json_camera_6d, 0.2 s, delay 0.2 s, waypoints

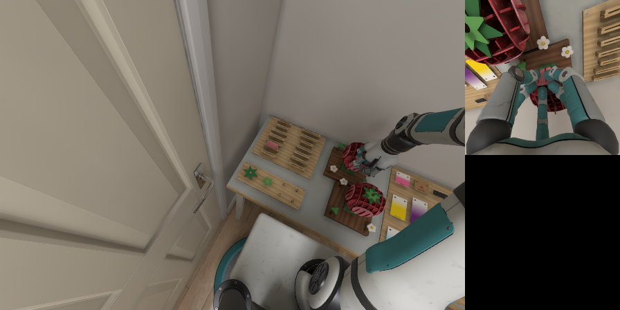R 503 40 755, 4 44 90, 20 -89 42, 21, tips 0 -19 147, 17 -6 147, 10 15 147, -11 16 147, -18 -5 147. Base. Camera 831, 0 -50 -87
{"arm": {"position": [0.503, 0.040, 0.755], "rotation": [-0.978, -0.165, 0.127, 0.204, -0.885, 0.418], "gripper": 0.021, "thumb": [0.000, -0.019, 0.147], "index": [0.017, -0.006, 0.147], "middle": [0.010, 0.015, 0.147], "ring": [-0.011, 0.016, 0.147], "little": [-0.018, -0.005, 0.147]}, "base": [0.000, 0.000, 0.000]}

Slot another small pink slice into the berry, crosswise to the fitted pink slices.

{"arm": {"position": [0.504, 0.044, 0.765], "rotation": [-0.978, -0.167, 0.127, 0.206, -0.885, 0.418], "gripper": 0.021, "thumb": [0.000, -0.019, 0.147], "index": [0.018, -0.005, 0.147], "middle": [0.011, 0.015, 0.147], "ring": [-0.011, 0.015, 0.147], "little": [-0.018, -0.005, 0.147]}, "base": [0.000, 0.000, 0.000]}
